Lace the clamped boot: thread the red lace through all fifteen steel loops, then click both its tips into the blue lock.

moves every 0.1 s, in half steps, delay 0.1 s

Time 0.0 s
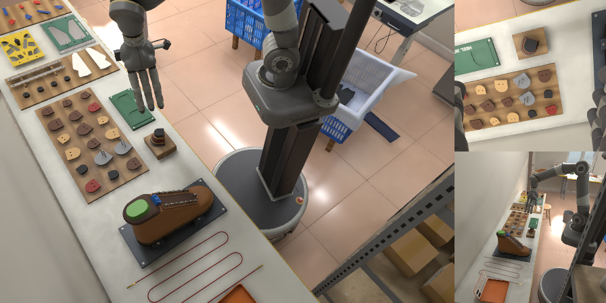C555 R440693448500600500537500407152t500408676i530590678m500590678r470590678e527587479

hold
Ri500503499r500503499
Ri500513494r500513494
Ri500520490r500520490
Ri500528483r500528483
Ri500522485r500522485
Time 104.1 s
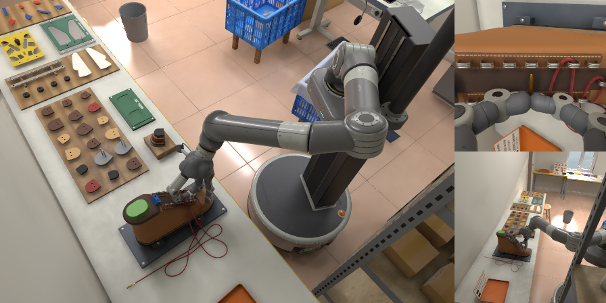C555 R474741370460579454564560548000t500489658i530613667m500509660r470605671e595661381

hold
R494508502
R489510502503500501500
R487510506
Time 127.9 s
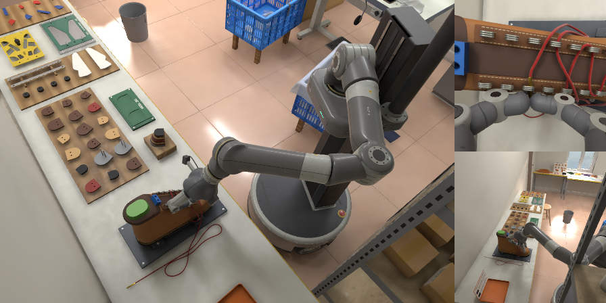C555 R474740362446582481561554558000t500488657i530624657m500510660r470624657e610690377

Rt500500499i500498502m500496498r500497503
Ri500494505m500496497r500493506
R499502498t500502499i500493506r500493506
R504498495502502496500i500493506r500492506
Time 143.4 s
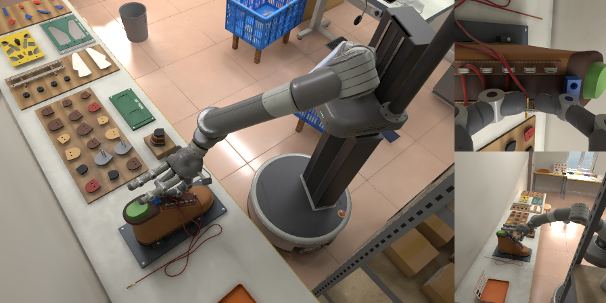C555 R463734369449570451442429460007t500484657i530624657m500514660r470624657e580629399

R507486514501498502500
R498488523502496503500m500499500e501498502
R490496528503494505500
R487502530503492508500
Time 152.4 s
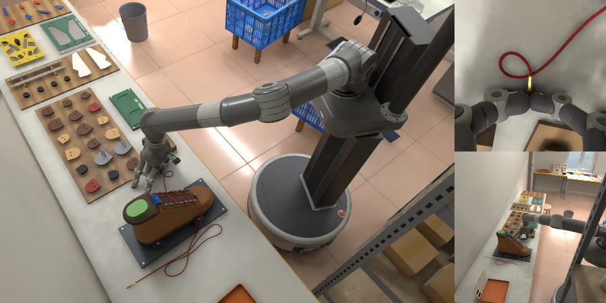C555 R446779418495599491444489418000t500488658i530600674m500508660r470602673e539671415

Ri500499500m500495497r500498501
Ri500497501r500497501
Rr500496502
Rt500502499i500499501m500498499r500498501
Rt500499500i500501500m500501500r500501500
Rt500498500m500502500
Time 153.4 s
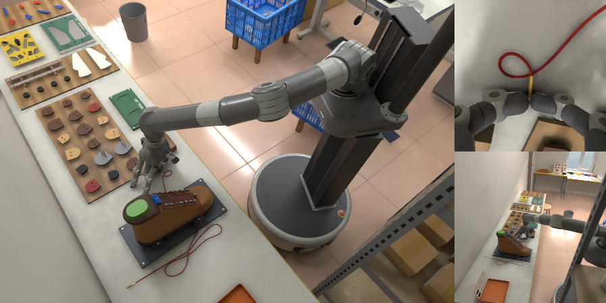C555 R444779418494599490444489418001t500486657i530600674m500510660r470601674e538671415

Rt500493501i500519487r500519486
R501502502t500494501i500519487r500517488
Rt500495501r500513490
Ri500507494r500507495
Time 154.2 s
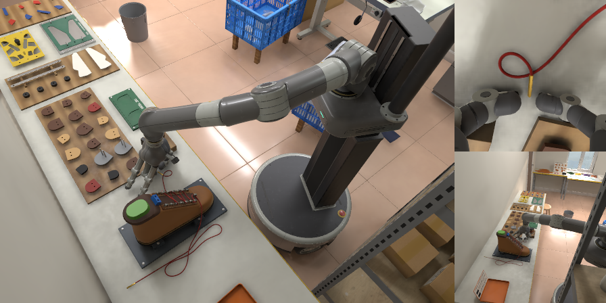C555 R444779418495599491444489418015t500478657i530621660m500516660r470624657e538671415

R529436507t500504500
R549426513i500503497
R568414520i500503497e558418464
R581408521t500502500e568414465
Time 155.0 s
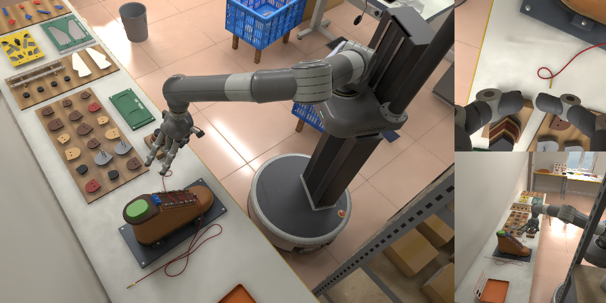C555 R469745424493599490448488416012t500481658i530617664m500516660r470624657e561639405

R580466447506432498500i500505496
R569484438506426498500i500506495
R564490437506424498500i500505496e558486479
R564490434506424498500i500505496e561488479
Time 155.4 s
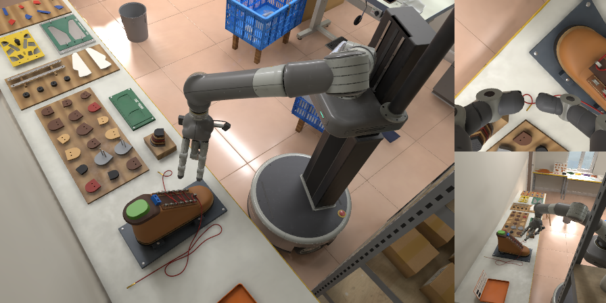C555 R487737414497600491493491401012t500481658i530618663m500516660r470624657e577629401

R565490435504426499500i500505496e559486485
R562492438504426499500i500505496
R557494438504426499500
R549502436503426501500
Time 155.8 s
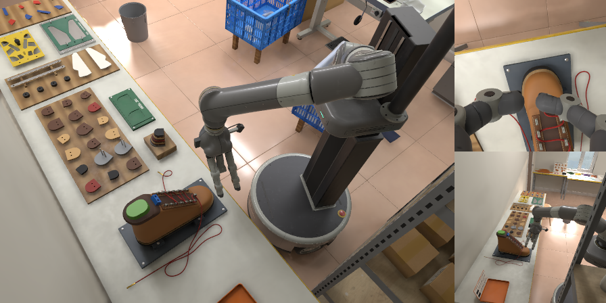C555 R500735402501600494542495410012t500481658i530622659m500516660r470624657e591626397

R540514438503426501500i500502498
R530524437503424498500
R519534437501426497500
R507544438501426497500
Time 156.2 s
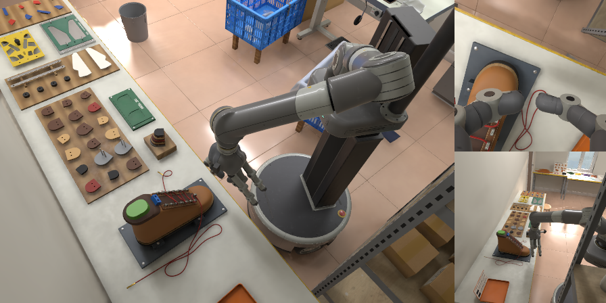C555 R510736388502600498585497448012t500481658i530623659m500516660r470624657e598626395

R496552440501426497500e480546477
R491560439499426496500e472554475
R488564438498426497500
R488566446498436497500
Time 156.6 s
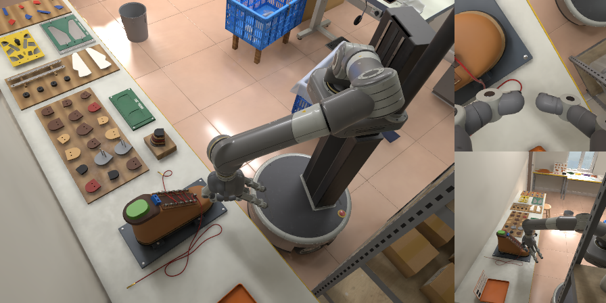C555 R511747374505600502600495503012t500481658i530623659m500516660r470624657e594636390

R492572455499450498500
R497570466498470501500
R502560482498488501500
R504538492
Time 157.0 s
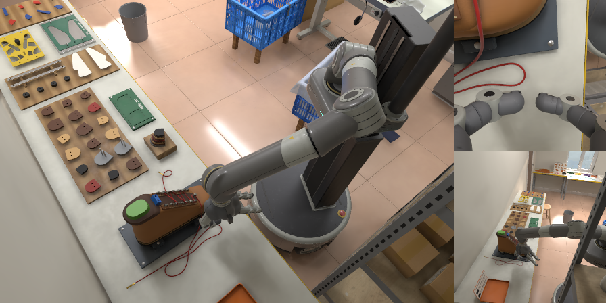C555 R509762363507600505588492546012t500481658i530623659m500516660r470624657e587648386

R502516499
hold
hold
R499502503
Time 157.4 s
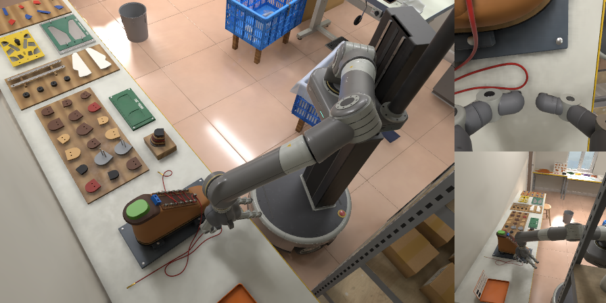C555 R510769361506600504587492548012t500481658i530623659m500516660r470624657e587652385

R497516507
R494530509
R494534509
R496530508497500499500
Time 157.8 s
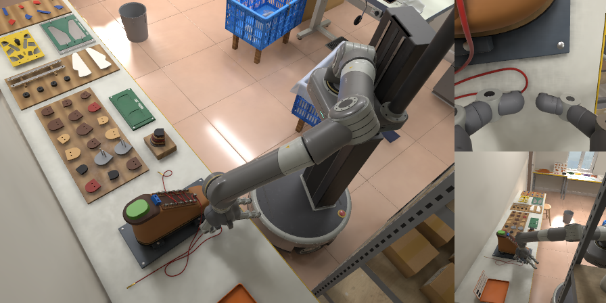C555 R509773362506600504587493548012t500481658i530623659m500516660r470624657e586654385

R496524505
R498518504
R500514500
R502512499
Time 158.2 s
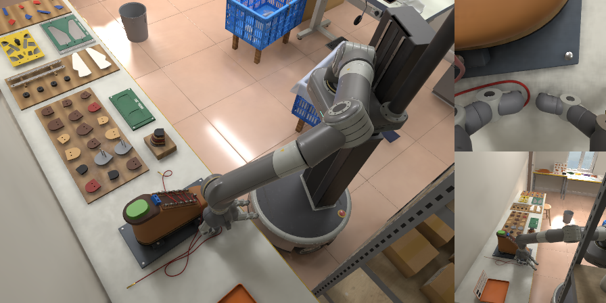C555 R508779363507600503587493548012t500481658i530623659m500516660r470624657e584657385

R500508500
hold
R503506501
hold
Rt500503501i500502498m500495500
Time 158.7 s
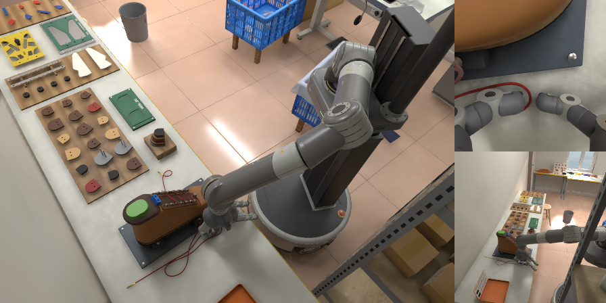C555 R508780363506600503587493548011t500482657i530623659m500516660r470624657e584657385

Rt500504501
Rm500495500
Rt500503501m500494500
Rt500503501m500495500
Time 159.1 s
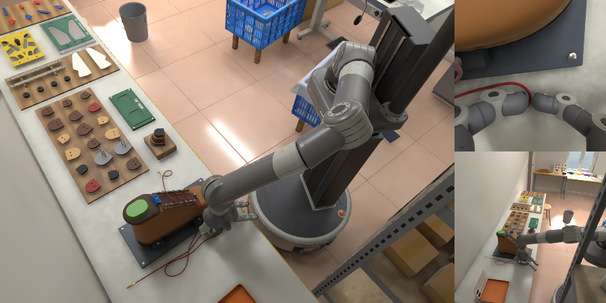C555 R508780363506600503587493548003t500486657i530622659m500512660r470624657e584657385

Rt500503501
Rt500503501m500495500
Rt500503501m500494500
Rt500504500
Rt500500499m500497498
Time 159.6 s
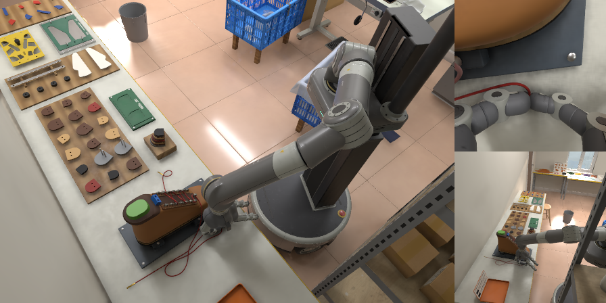C555 R508780363506600503587493548000t500489658i530622659m500508661r470624657e584657385

Rt500503498i500500499m500494496r500496503
Rt500504498i500495504m500492495r500493506
Ri500492506r500492506
Ri500493505r500492506
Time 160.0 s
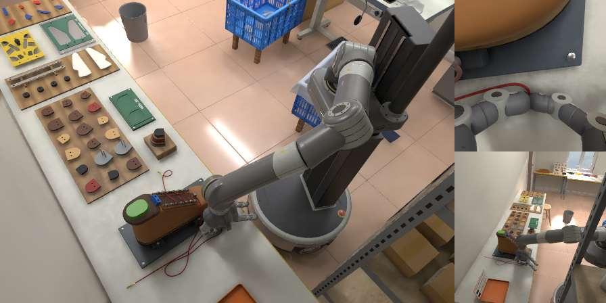C555 R508780363506600503587493548000t500488657i530620661m500507661r470622658e584657385

Ri500496503r500492506
Ri500499501r500492505
Rr500492505
Rr500492505
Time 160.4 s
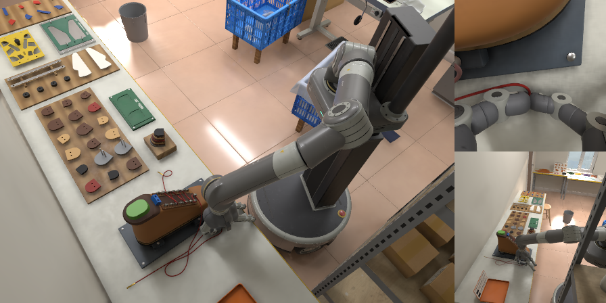C555 R508780363506600503587493548000t500489658i530609670m500507661r470611667e584657385

R501504502i500499500r500493504
R501496502r500492504
R500486500501502502500i500499500r500492504
R502472496501504502500i500495503
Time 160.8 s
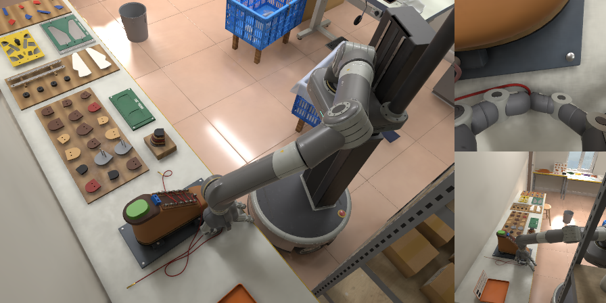C555 R508779363507600503587493548000t500489658i530608670m500507661r470605670e584657385

R509462492500508500500i500493504r500496503
R515444483500516500500r500496502
R523428473499522498500i500496502r500495503
R529412464501530497500i500497501
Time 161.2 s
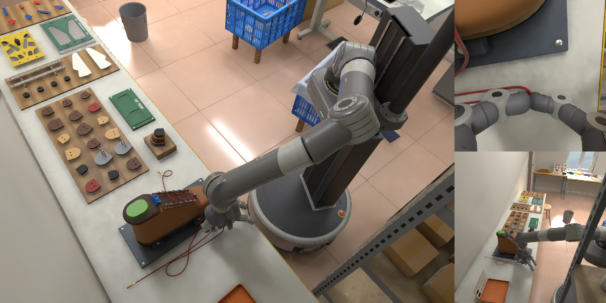C555 R510771361506600503591493542000t500489658i530602673m500507661r470598674e587652385

R535402462501534497500i500497501
R536396460501536497500i500497501e539450512
R537396459501536497500i500496502
R536396457501536497500
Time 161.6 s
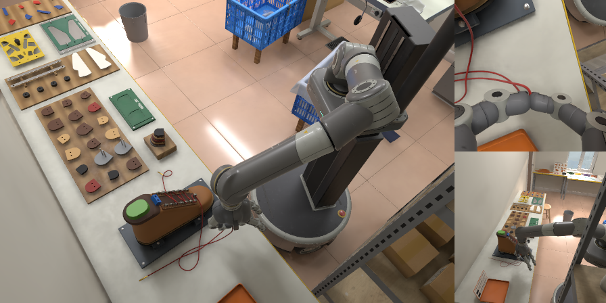C555 R516752354508600501597492521000t500489658i530598675m500507661r470595676e595640388

R535394458501536497500
R536394460501536497500
R536398460501536497500
R532406462501532497500
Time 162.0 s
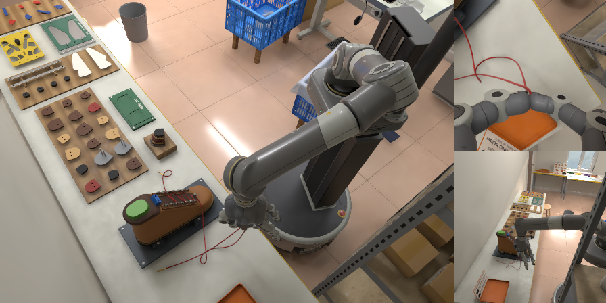C555 R526726344509600498599491490000t500489658i530595677m500507661r470595676e601629392

R528418467501526497500
R522432476501516497500
R520446480
R516450480
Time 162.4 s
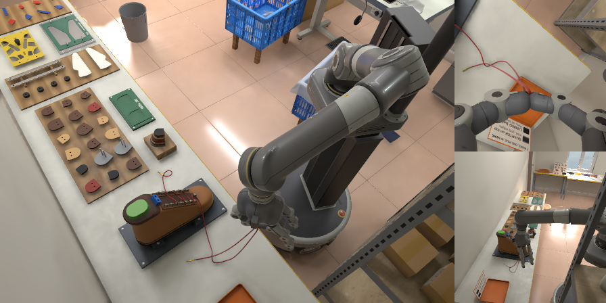C555 R532709337509600497595490472000t500489658i530595677m500507661r470595676e604622396

R515462483
R511510488
R506560491
R502596492
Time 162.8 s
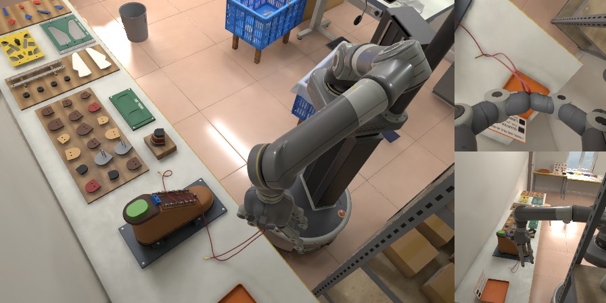C555 R535702333510599497595490471000t500489658i530595677m500507661r470595676e604621397

R502606492
R504608495e508550466
R503606493
R503604493
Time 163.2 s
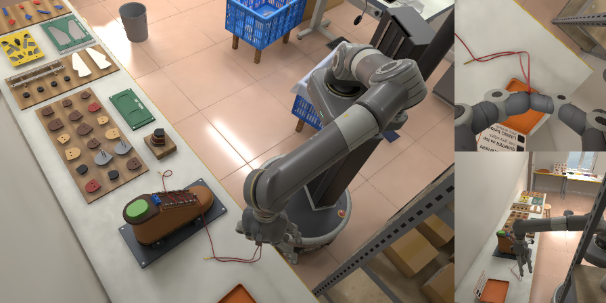C555 R536724331510599497595489471000t500489658i530595677m500507661r470595676e605630391

R501600494
R502598496
R502598496
R504598495
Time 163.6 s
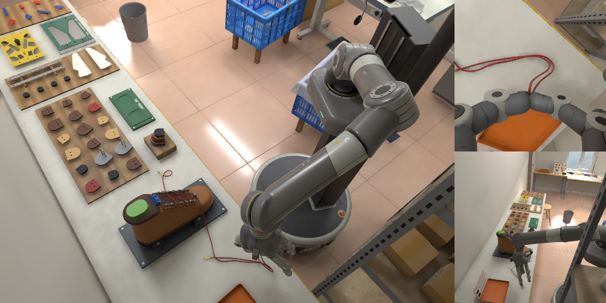C555 R537747329510599497595489471000t500489658i530595677m500507661r470595676e604642385

R504594495
R502578496
R501560497
R499532498
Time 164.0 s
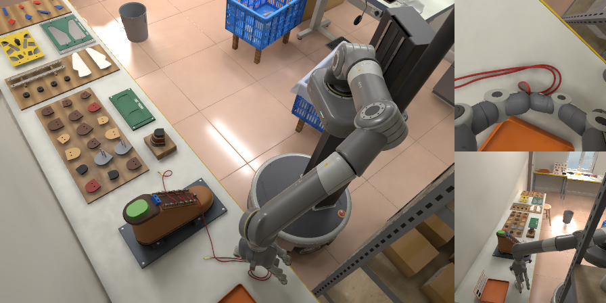C555 R537767328510599497595489471000t500489658i530595677m500507661r470595676e602654381

R500510500
hold
hold
hold
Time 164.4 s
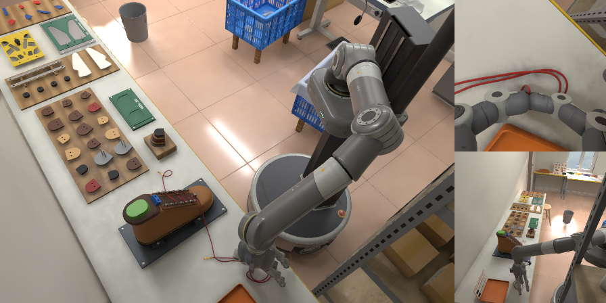C555 R537771328510599497595489471000t500489658i530595677m500507661r470595676e602656380

hold
Rt500503498i500503498m500494496r500503499
Rt500498499i500514492m500500497r500514492
Rt500493500i500517491m500508499r500524485
Rt500492500i500522486m500510499r500521486
Ri500517487m500509500r500515490
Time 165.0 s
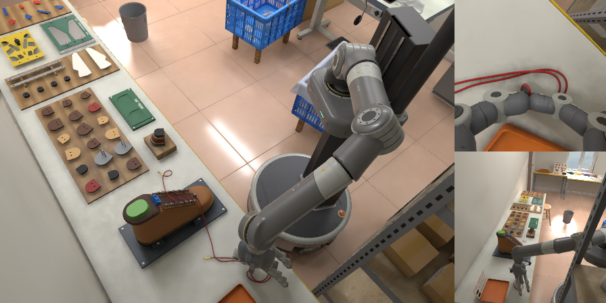C555 R537771328510599497595489471000t500487657i530606671m500509660r470607670e602656380

Ri500512490r500509494
Ri500507494r500506495
hold
hold
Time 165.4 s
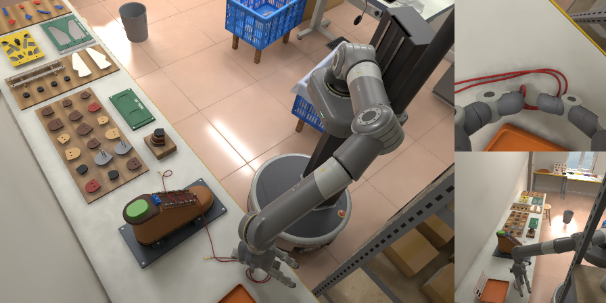C555 R537771328510599497595489471013t500481658i530623658m500518660r470623658e602656380

Rr500503497
R500488500500502500500
R498470501
R488466503500516500500
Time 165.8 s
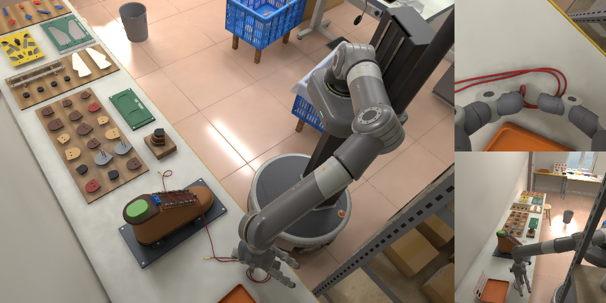C555 R537769328510599496595489470014t500481658i530625657m500518660r470622659e602656381

R469480508503538501500
R452494510503558501500
R441502512501570502500
R438506515500574500500
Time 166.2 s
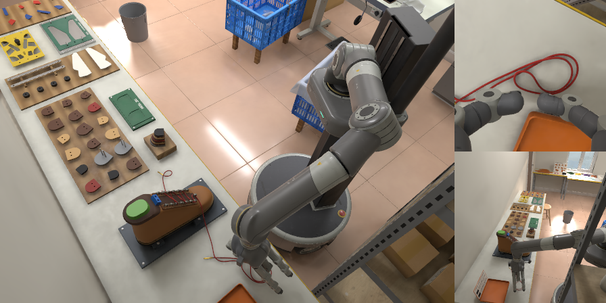C555 R529766329508600495580491440014t500481658i530625657m500518660r470622659e599654381

R441506515500574500500
R438506515503576501500
R438506512501576502500
R439506514501574502500
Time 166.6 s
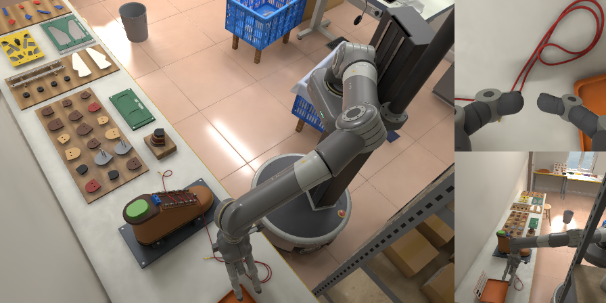C555 R517767332504600493541492409014t500481658i530625657m500518660r470622659e592657382

R439506514501574502500
R446506512501568502500
R453506512501556502500
R468502506500538500500
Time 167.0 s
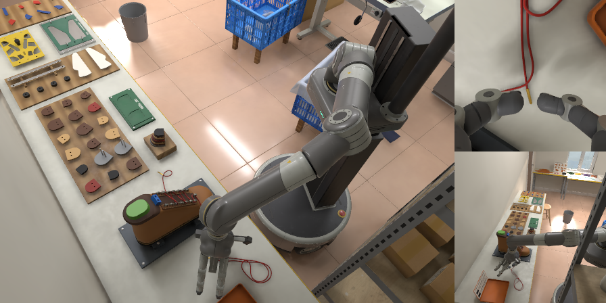C555 R503769335499600493481493402014t500481658i530625657m500518660r470622659e585662383

R488500503498518501500
R498500501
hold
hold
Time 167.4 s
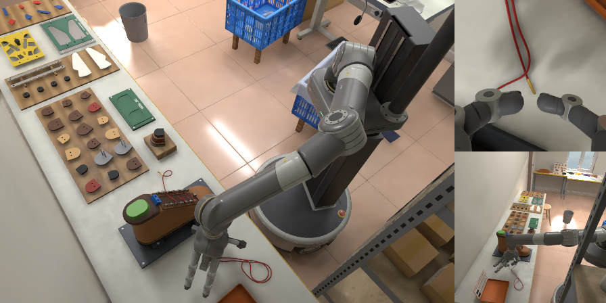C555 R500769335498600493469493405014t500481658i530625657m500518660r470622659e582664384

R497518499500486500500t500501500m500499500r500502498
R498534497502476499500t500503499i500496504m500496498r500500499
R495540496502478499500t500501500i500500501m500499500r500503497
R495532496500484500500t500502499i500497503m500497499r500502498e493530500
